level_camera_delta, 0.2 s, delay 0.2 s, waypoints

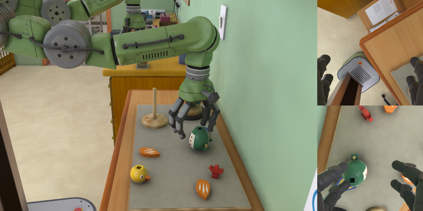R 100 391 676, -1 100 0, -90 -1 -43, 72, tips 18 -44 147, 18 44 147, -18 44 147, -18 -44 147. L -99 298 1167, 0 100 0, 85 0 -53, 126, tips 18 74 147, 18 -74 147, -18 -74 147, -18 74 147. Base. Camera 492, 0 43 90, 100 -1 0

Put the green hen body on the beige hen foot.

R515500521500500499501t500500500i500500500m500500500r500500500 L500500499500500500500 B500501500
